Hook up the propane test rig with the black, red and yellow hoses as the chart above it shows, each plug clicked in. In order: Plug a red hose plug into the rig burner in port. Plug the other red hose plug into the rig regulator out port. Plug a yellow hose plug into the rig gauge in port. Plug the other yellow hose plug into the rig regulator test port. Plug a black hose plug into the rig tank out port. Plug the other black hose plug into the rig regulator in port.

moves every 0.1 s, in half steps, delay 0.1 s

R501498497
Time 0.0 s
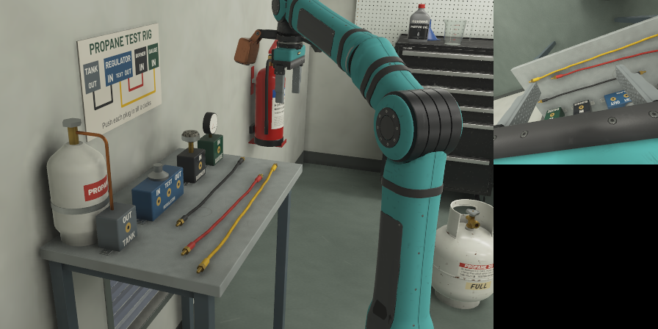C522 R528587593500600500458500409110

E498510
E494534
E488568
E482601
E478621
E477623
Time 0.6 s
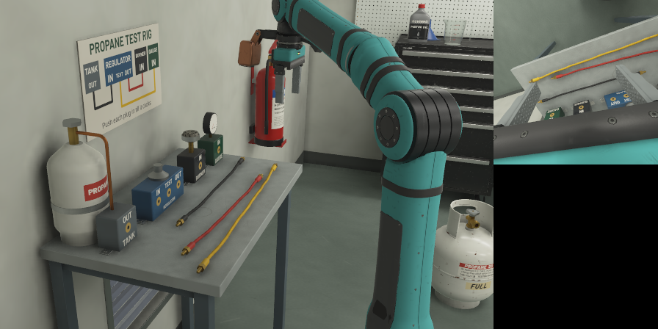C522 R527587593500600500458500409110

E481605
E487572
hold
hold
hold
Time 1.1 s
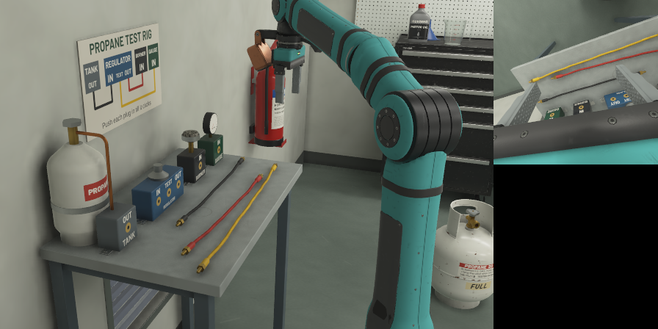C522 R527587593500600500458500409110

hold
hold
hold
R495510489508498518500
R487526482517496536500
R480544472527492558500
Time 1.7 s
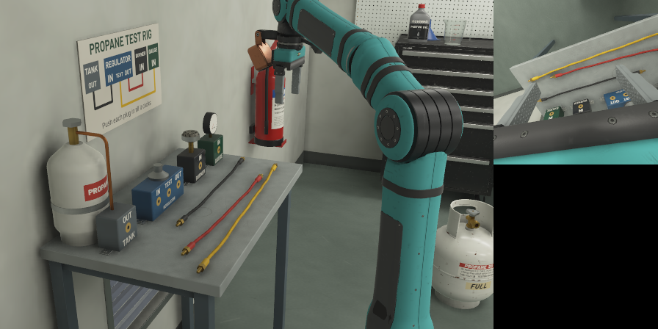C522 R527588592497600501458500409110

R475556465533490573500
R471564463534490583500
R469566463535490589500
R468566463535490589500
R472564466532492586500
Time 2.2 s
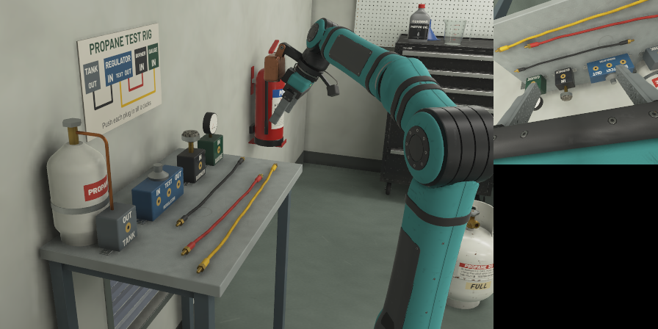C522 R521600586449584518465499406110

R477554470529494575500
R483544476523496562500
R491528484516498541500
hold
hold
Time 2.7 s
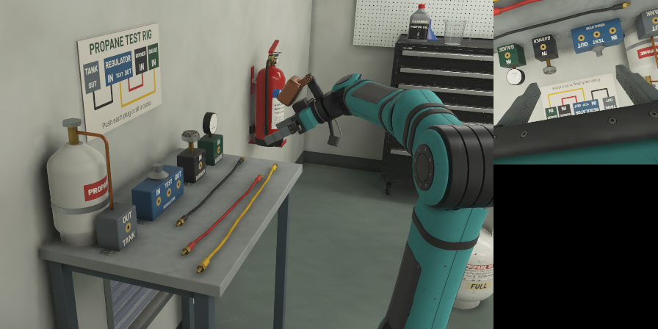C522 R517609582419553526470500405110

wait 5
R503496497
hold
hold
hold
hold
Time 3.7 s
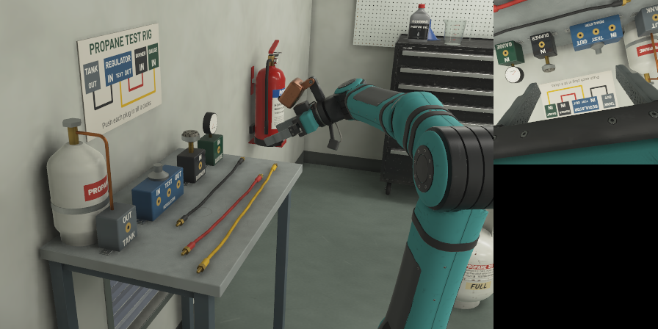C522 R517610581417549527470500405110

R497508511499516496460
R494522527496534493460
R490538546494556489460
R487550556492568486460
R489552561491572486468
R489548560493572488500
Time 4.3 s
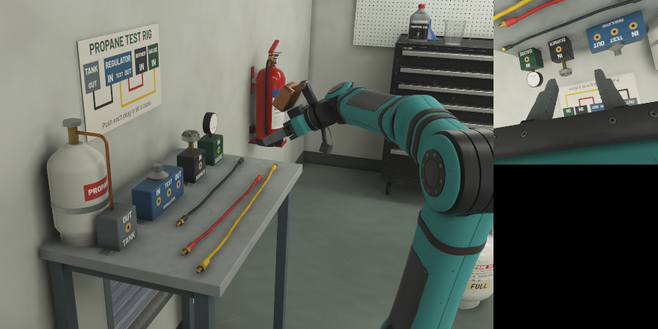C522 R516615587428554543449499414043

R489544555493568490500
R489538550492562491500
R489534547493556493500
R490532545492552494500
R490532544492552494500
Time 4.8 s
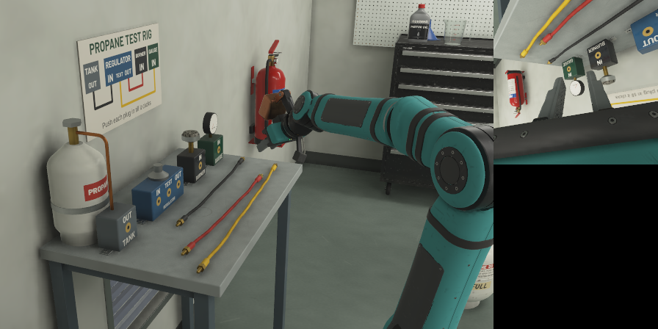C522 R513624598456563564417499444032

R488534544491552495500
R489534546491554496500
R490540552491562496500
R489544559488570498500
R486550565486576499500
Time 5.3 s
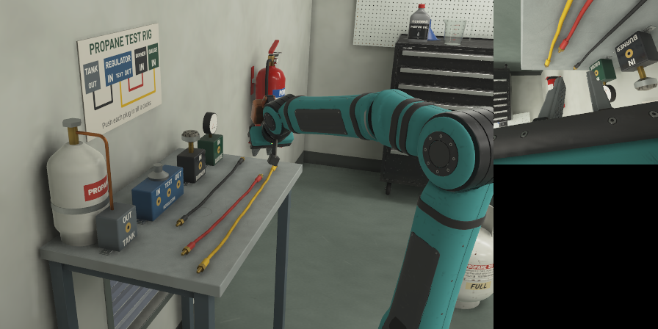C522 R511630606480568570404500472032

R486552567486578500500
R487548561486572501500
R489540551488562501500
R493528533492546501500
R496514517
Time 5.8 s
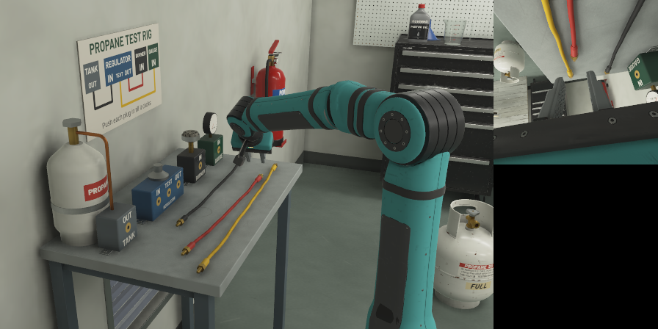C522 R508641619515575564403500524032

hold
hold
hold
R503500501500500500494
R506514515
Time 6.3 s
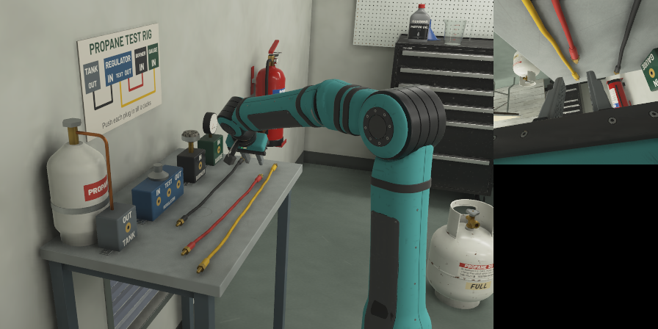C522 R508643621523577560406500535032

R510532533
R514552544500502500500
R515564546
R512566536
R509562524
